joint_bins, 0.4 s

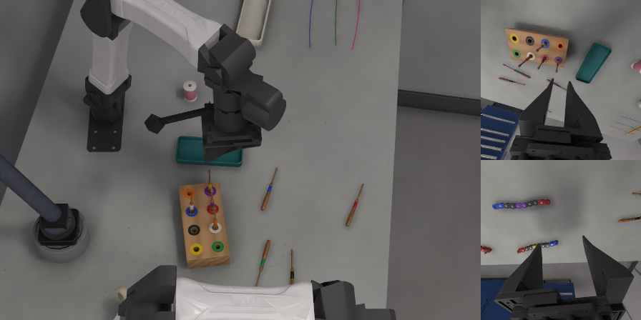R joints 0 27 70 85 90 0, 399 -296 127, -3 1 -100, 0 100 1, 75. L joints 37 11 83 84 89 41, 276 95 163, 2 -4 -100, -6 100 -4, 26. Camera 301 -699 1375, 2 54 -84, 100 -2 2

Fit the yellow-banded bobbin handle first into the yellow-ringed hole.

128 128 128 128 128 128 255 134 129 126 128 128 136 79
